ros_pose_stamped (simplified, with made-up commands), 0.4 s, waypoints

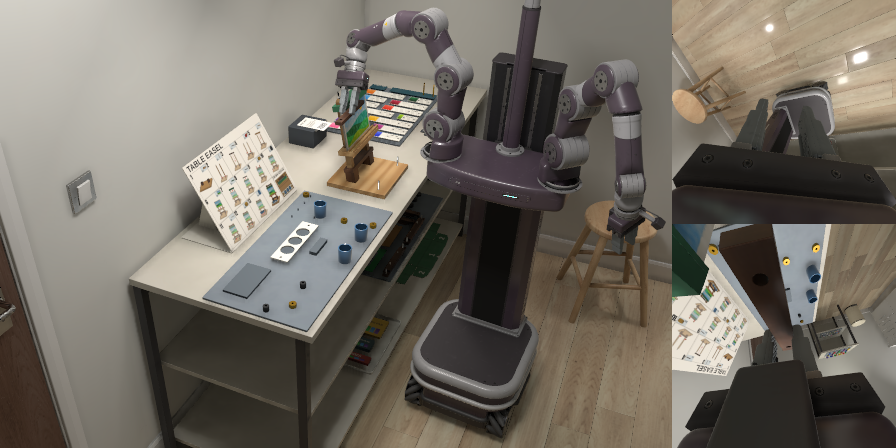R 134 -486 1132, 57 12 -81, -5 99 11, 23. L 191 410 948, -25 9 -96, 84 -47 -27, 40. Base. Camera 2012 473 2112, -73 -39 -56, -47 88 0
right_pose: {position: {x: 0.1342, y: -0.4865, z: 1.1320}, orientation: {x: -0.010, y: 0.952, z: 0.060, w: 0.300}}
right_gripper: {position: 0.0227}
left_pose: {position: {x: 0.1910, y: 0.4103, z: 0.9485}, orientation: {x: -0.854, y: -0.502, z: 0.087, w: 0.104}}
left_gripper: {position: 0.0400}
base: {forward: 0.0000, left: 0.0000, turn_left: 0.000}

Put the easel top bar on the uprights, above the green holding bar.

right_pose: {position: {x: -0.0085, y: -0.5083, z: 1.1742}, orientation: {x: -0.009, y: 0.953, z: 0.078, w: 0.293}}
right_gripper: {position: 0.0002}
left_pose: {position: {x: 0.1908, y: 0.4101, z: 0.9487}, orientation: {x: -0.854, y: -0.502, z: 0.087, w: 0.104}}
